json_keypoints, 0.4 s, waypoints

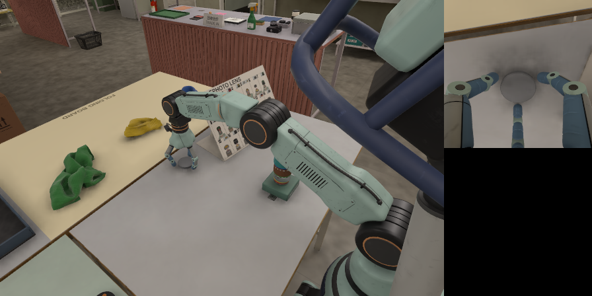R 647 -34 20, 0 0 -100, -61 -79 0, 75, tips 0 -45 147, 39 23 147, -39 22 146. Base. Camera 38 500 701, 49 -62 -62, -80 -60 -4
{"arm": {"points": [647.5, -34.4, 139.9, 676.3, 3.0, 19.9, 618.4, -71.8, 19.9], "thumb": [0.0, -45.3, 146.5], "index": [39.5, 22.5, 146.6], "middle": [-39.3, 22.2, 146.4]}, "base": [0.0, 0.0, 0.000]}

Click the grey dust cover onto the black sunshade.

{"arm": {"points": [647.9, -34.4, 137.0, 673.6, -0.6, 16.9, 621.3, -68.2, 17.0], "thumb": [0.0, -41.3, 146.5], "index": [35.5, 20.5, 146.6], "middle": [-35.3, 20.7, 146.4]}, "base": [-0.3, -0.1, 0.000]}
